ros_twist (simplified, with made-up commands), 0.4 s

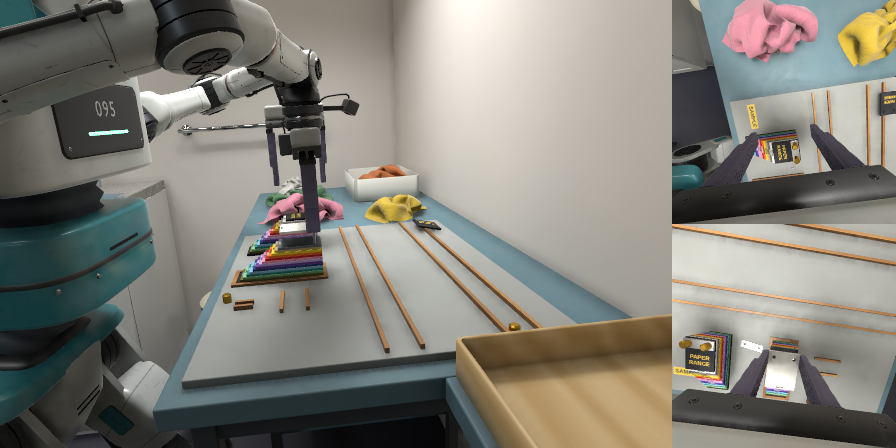R 411 133 112, 1 0 -100, 11 -99 0, 55. L 369 360 158, 0 0 -100, 99 11 0, 96. Base. Camera 479 -587 294, -3 97 -26, 100 2 -7

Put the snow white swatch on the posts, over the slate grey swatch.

right_twist: {linear: {x: 0.000, y: 0.001, z: -0.052}, angular: {x: 0.00, y: 0.00, z: 0.00}}
right_gripper: {position: 0.047}
left_twist: {linear: {x: 0.000, y: 0.000, z: 0.000}, angular: {x: 0.00, y: 0.00, z: 0.00}}
left_gripper: {position: 0.096}
cmd_vel: {linear: {x: 0.000, y: 0.000}, angular: {z: 0.000}}
